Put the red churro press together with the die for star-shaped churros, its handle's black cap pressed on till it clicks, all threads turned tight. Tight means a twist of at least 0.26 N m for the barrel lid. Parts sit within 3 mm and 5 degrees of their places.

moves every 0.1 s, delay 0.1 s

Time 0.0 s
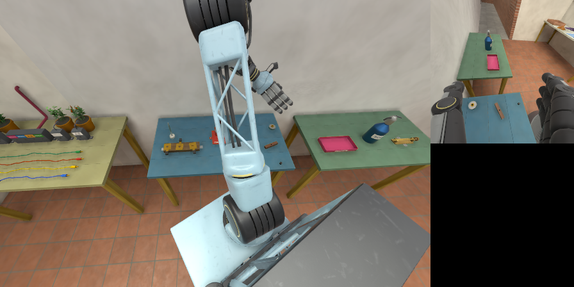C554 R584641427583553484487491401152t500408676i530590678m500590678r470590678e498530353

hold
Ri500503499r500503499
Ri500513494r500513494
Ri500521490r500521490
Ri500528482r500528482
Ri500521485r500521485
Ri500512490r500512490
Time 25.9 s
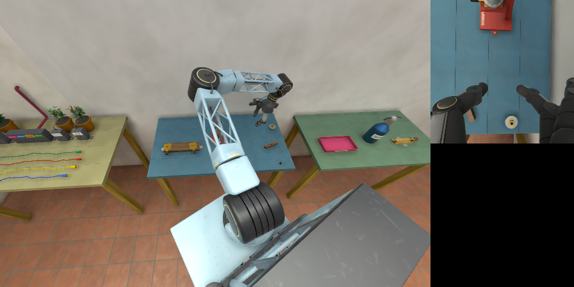C554 R570702447472596500493498600059t500458676i530625657m500540679r470625657e486608399

R543514516503471489500e521522509
R543515516504472490500e519521507
R543515516505472490500e518519506
R540517514505473491500e516519505
R535517512506476492500e513517504
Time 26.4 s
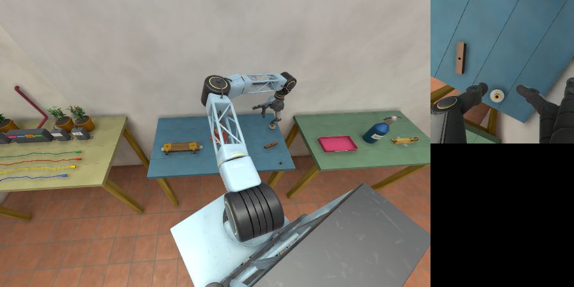C554 R594710456492600495441499581059t500458676i530625657m500540679r470625657e500621405

R527519509505482494500e509513502
R517519506504488495500e504510501
R508514503503494497500e502507501
R503506501e498505500
hold
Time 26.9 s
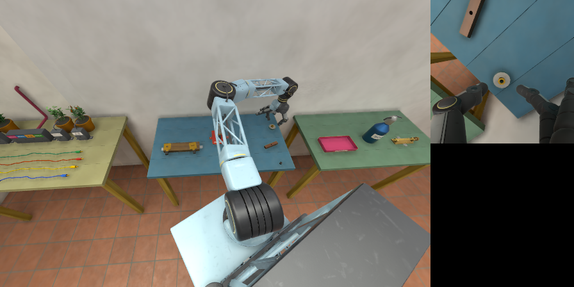C554 R604718459500600499423501564059t500458676i530625657m500540679r470625657e504626406

hold
R499500500
R500502500
R500510500
R500518499
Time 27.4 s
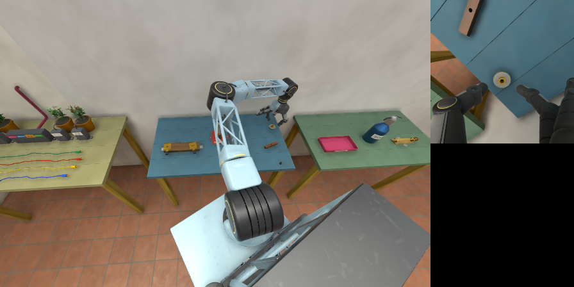C554 R605719459500600500423500564059t500458676i530625657m500540679r470625657e504627406

R500524499
R500523499t500502500m500497500e502514501
R500519500t500506500m500494500
R500514500t500509500m500490500
R500507500t500511500m500494500
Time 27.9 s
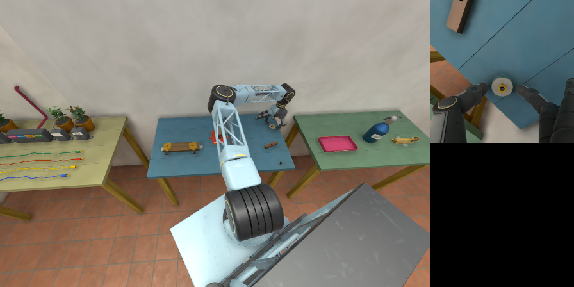C554 R604729459500600500423501564053t500460676i530625657m500537679r470625657e505632406

Rt500505500m500494500
Rt500501500m500497499
Rt500511496i500497503m500478493r500497503
Rt500522492i500493506m500463485r500493506
Rt500528490i500493506m500458482r500493506
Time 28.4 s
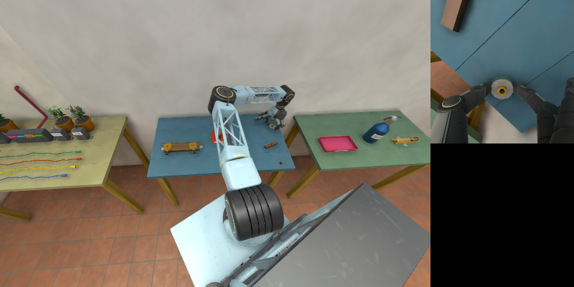C554 R605730459501600500423500564043t500466676i530624657m500532678r470624657e505632406

Rt500526491i500492506m500461483r500492506
Rt500526491i500492506r500492506
Rt500525492i500492506m500463485r500492506
R498493499i500492505m500464485r500492505
R496482499t500524492i500492505r500492505e494490499
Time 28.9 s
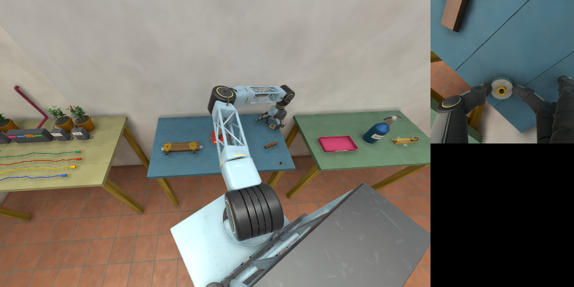C554 R605730459501600500423501564039t500467675i530612667m500530677r470612667e504631406

R488469497500497501500i500492505m500465486r500492505
R478462495499493501500t500523492i500492505r500492505e477478495
R468458493498489501500e470476493
R462459490497487501500e465475490
R460460490497486501500e466474489
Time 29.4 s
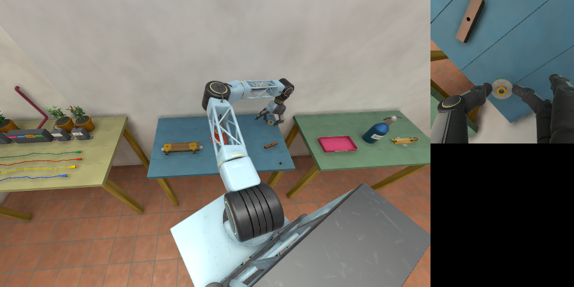C554 R595714456499600499417500556039t500467675i530601674m500530677r470601674e493621403

R459462489497485501500e463475486
R457462490497485501500e465474485
R457462489498485501500e464476483
R456464489498485501500e464477481
R455466489498484501500e463476478
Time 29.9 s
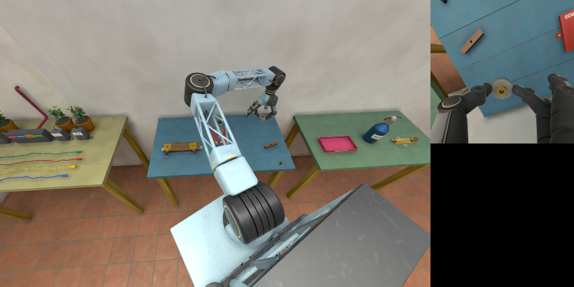C554 R576697452499600496406501535039t500467675i530600675m500530677r470600675e477610397

R453467489498484500500e461477475
R452469488499485500500e461479473
R450472489499485500500e461481471
R450475488500485500500e463480469
R449477488500485500500e463482467
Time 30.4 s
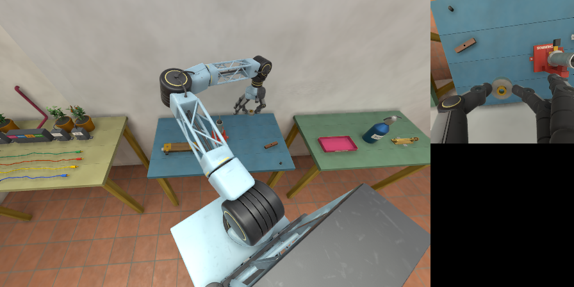C554 R553681446500600494400501509039t500467675i530600675m500530677r470600675e458599384

R447479487500485500500e464484465
R446483488501484501500e465485463
R446485488501484501500e466486462
R447489488501485501500m500466487e469487462
R449493488502486501500e471490462
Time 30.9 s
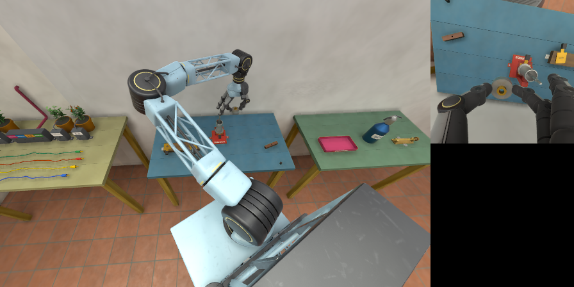C554 R526671440501600497402501482039t500467675i530600675m500530677r470600675e439591366

R456501490502488501500e476495468
R465509492502489501500e481499475
R478516495501492501500e488504486
R489518497
R496513499500498500500
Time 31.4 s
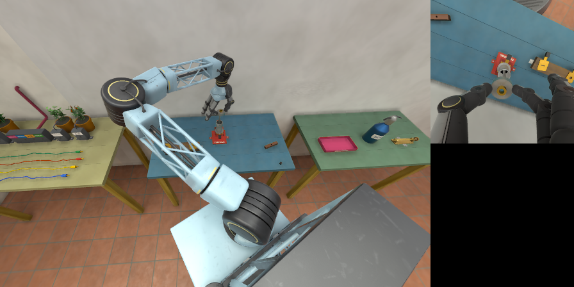C554 R506674436501600500408501461039t500467675i530600675m500530678r470600675e427590351

R500507500
hold
hold
hold
hold
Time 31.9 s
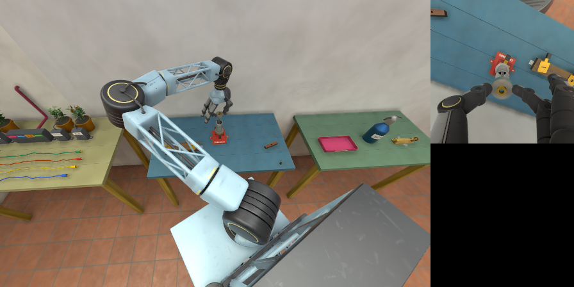C554 R505676436501600500408501460039t500467675i530600675m500530678r470600675e427591351

R499502499501500500500
R499504499501500499500
R499505499
R500506500
R501506500
R500506500e498506501
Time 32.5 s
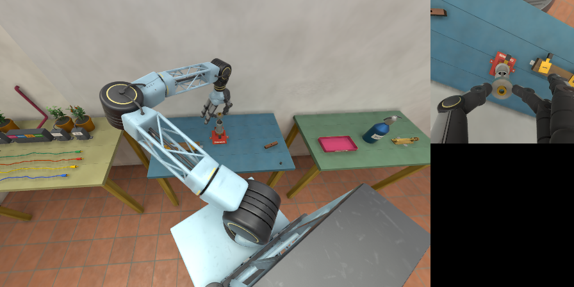C554 R505678435502600501408502460039t500467675i530600675m500530678r470600675e426591350

R500505500
R500505500
R501505500
R500505500
R500505500
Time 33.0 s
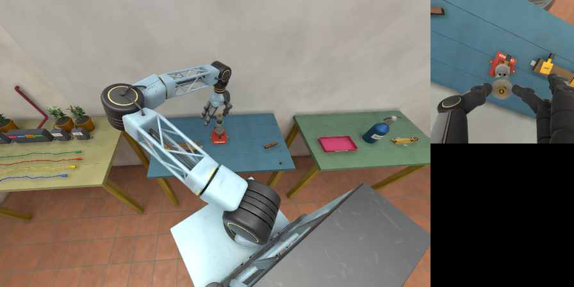C554 R505681436502600501408502460039t500467675i530600675m500530678r470600675e426594351

R500505500
R501506500
R500506500
R500505500
R500505500e497505499
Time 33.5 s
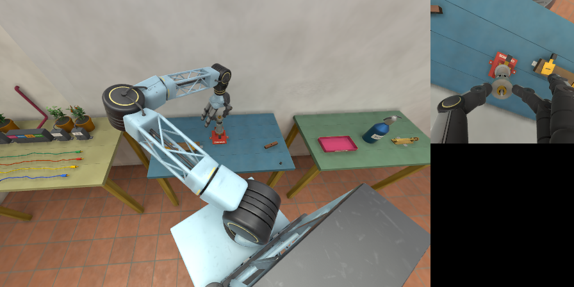C554 R505684435502600501408502460039t500467675i530600675m500530678r470600675e426595351

R500506500e497507500
R500506499
R500505500
R500505500
R500505500
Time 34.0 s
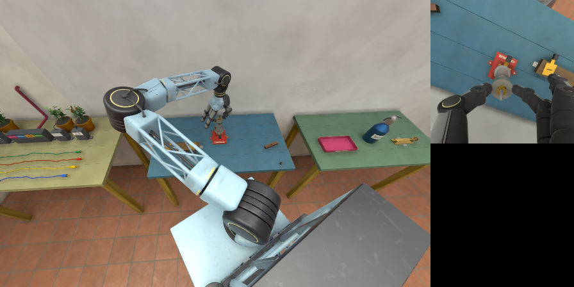C554 R505687435502600501408502460039t500467675i530600675m500530678r470600675e425597352

R500505499
R500505500
R500505500
R500505500
R500505500
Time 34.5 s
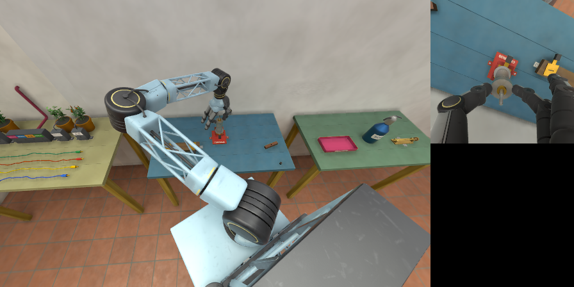C554 R505690435502600501408502460039t500467675i530600675m500530678r470600675e425598352

R500506500
R500506500e498506500
hold
hold
R500502500500502500500
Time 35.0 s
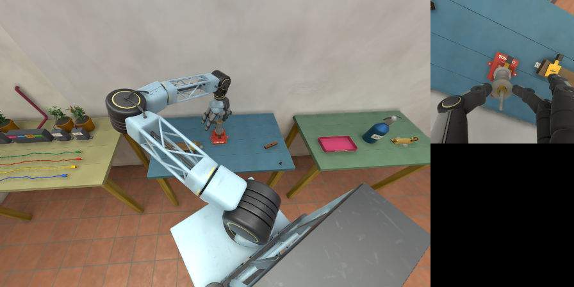C554 R505692435502600501408502460039t500467675i530600675m500530677r470600675e425599353

R500502500500514500500
R499502500500527500500e497509500
R499502500500537500500
R499502501500541500500e497514501
R499502501500543500500e497514501
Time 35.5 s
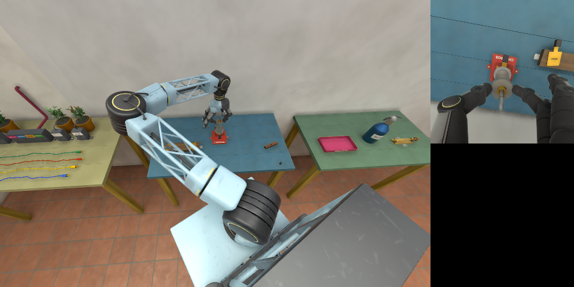C554 R505692435502600501400502490039t500467675i530600675m500530677r470600675e424602352

R499502501500544500500e498515502
R499502501500545500500
R500502501500545500500e500510503
R500502501500545500500e500512504
R500502501500545500500e500513504
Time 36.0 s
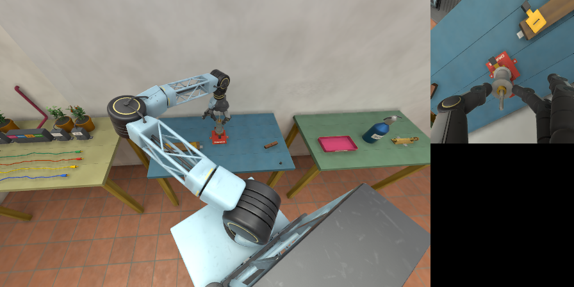C554 R505692436503600499426502568039t500467675i530600675m500530677r470600675e423608353

R500502501500545501500e501509504
R500502501500545501500e501509504
R500502501500545500500e501510504
R500502501499545500500e501510504
R500502501500545500500
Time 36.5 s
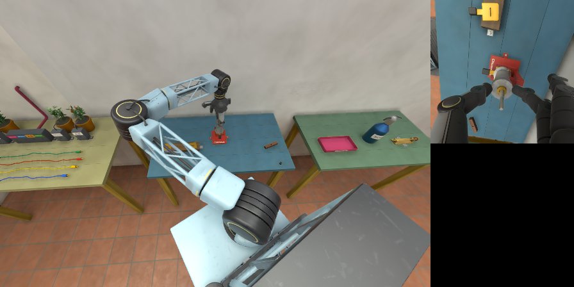C554 R505692436501600498487502599039t500467675i530600675m500530677r470600675e423612355

R501502501500545500500e501507503
R501502500500545500500e501508503
R501502501500545500500
R501502500500545500500e501506502
R501502500500545500500e500506501
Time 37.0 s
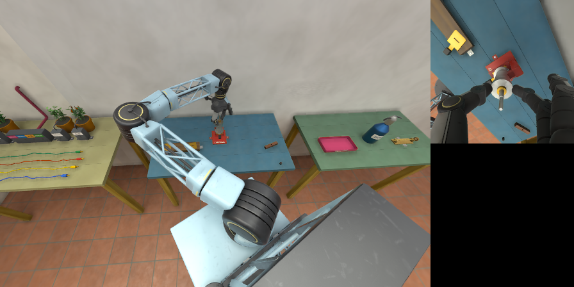C554 R505692436500600498567502575039t500467675i530600675m500530677r470600675e423615356

R501502500500545501500e500509502
R501502500500545501500
R501502500500545500500e500506501
R501502499500546500500e499505499
R501502499500546500500e499506499
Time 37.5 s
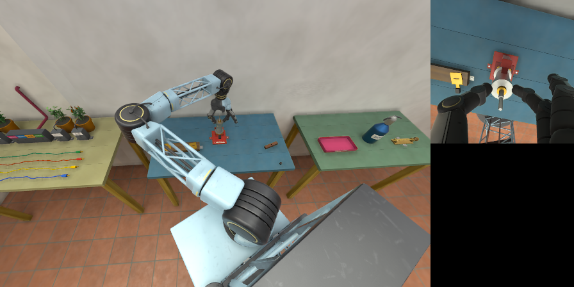C554 R505693436498600499599502514039t500467675i530600675m500530677r470600675e423617356

R501502499500545500500e499504499
R500502499500545500500e498505498
R500502499500545500500e498505498
R500502499500545500500e498506498
R500502499500545500500e498505498
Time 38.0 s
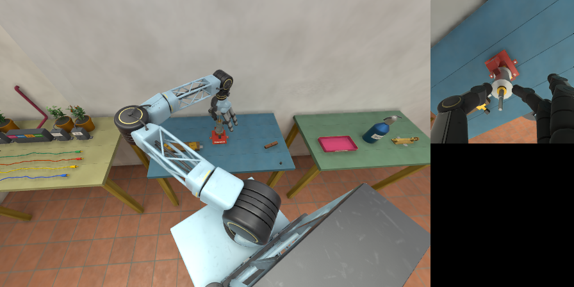C554 R506692436499600501580502440039t500467675i530600675m500530677r470600675e423619355

R500502499500545501500e498505498
R500502499500544501500e498505498
R500502499500544500500e498507498
R499502499499543500500e498505498
R499502499500543500500e498507498
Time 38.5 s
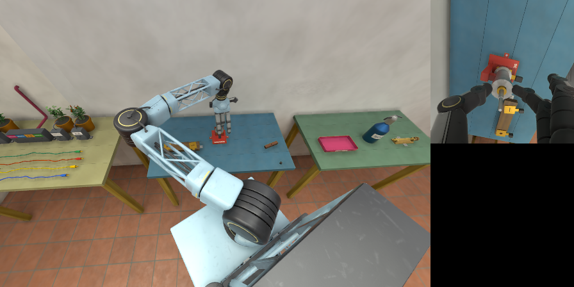C554 R506692436500600503508503400039t500467675i530600675m500530677r470600675e421622354

R499502499500543500500t500519494m500472491
R499502499500541500500t500507498m500489497e498506498
R500502500500536500500t500499500m500500501
R500502500500523500500m500501500
R500501500500509500500t500499500
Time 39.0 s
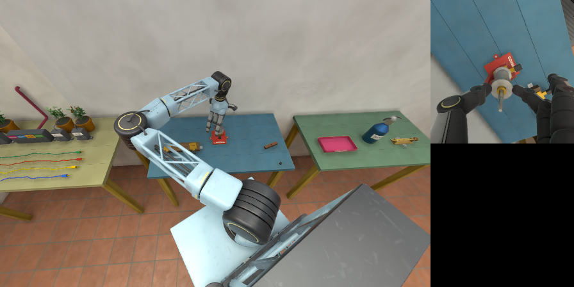C554 R505693435501600502448503415041t500466675i530600675m500531678r470600675e421624353

R500502500500490500500m500500499e501502501
R500501500500475500500t500498500m500502500
R501501500500464500500t500495500i500507496m500505500r500507496e502498502
R501501500500459500500t500494500i500514491m500506500r500514491e502497502
R501501501500457500500t500494500i500518487m500505500r500518487e502499503
